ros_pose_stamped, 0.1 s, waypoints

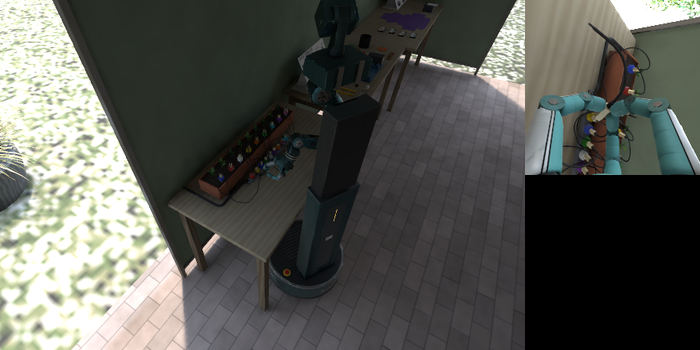R 161 221 1010, 45 67 -59, 73 10 67, 7, tips 0 -20 137, 5 3 135, -9 5 135. Base. Camera -812 732 2154, 61 -31 -73, -46 -89 -1
pose: {position: {x: 0.1613, y: 0.2211, z: 1.0096}, orientation: {x: 0.494, y: 0.742, z: 0.454, w: 0.000}}
gripper: {position: 0.0073}
thumb: {thumb_x: 0.0000, thumb_y: -0.0195, thumb_z: 0.1367}
index: {index_x: 0.0052, index_y: 0.0030, index_z: 0.1352}
middle: {middle_x: -0.0089, middle_y: 0.0052, middle_z: 0.1349}
base: {forward: 0.0000, left: 0.0000, turn_left: 0.000}

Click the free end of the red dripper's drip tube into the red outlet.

pose: {position: {x: 0.1625, y: 0.2254, z: 1.0182}, orientation: {x: 0.491, y: 0.732, z: 0.472, w: -0.010}}
gripper: {position: 0.0000}
thumb: {thumb_x: 0.0000, thumb_y: -0.0045, thumb_z: 0.1267}
index: {index_x: -0.0088, index_y: -0.0060, index_z: 0.1202}
middle: {middle_x: 0.0051, middle_y: -0.0029, middle_z: 0.1219}
